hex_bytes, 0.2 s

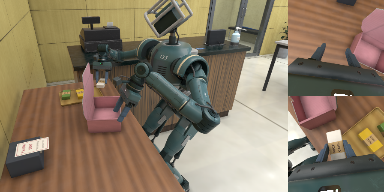R -258 504 1155, -3 87 -50, -100 0 6, 45. L -98 446 695, -48 86 -16, -33 -1 94, 64. Base. Camera 615, 1 46 89, 100 -2 0

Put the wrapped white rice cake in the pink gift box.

89070C8087257FC9A299980080080080080080069F800800800
